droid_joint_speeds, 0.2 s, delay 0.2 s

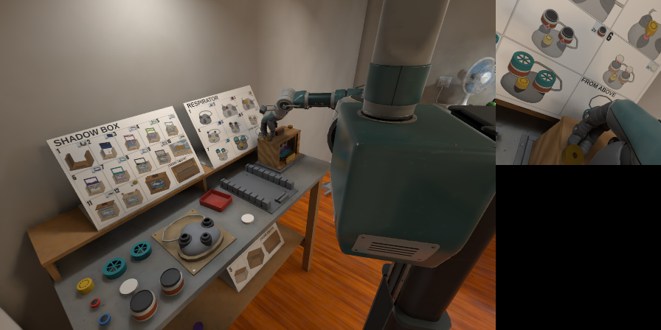R joints 100 115 -105 104 -121 57 -135, 331 -630 1007, 0 -1 -100, 69 -72 1, 20, tips 15 31 123, 24 66 125, 7 64 125, -10 40 65, -21 40 58. Torso joints 755. Base. Camera 168 386 1447, 22 -84 -50, -97 -23 -4

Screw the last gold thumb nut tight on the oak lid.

[-0.07, -0.64, -0.02, -0.32, 0.10, 1.31, 1.97, 0.97, 0.007, 0.010, -0.004, 0.000, -0.006, -0.003, 0.004, -0.006, -0.004, 0.000, 0.003, -0.012, -0.001, 0.007, -0.002, -0.019, 0.000, 0.000, 0.00]
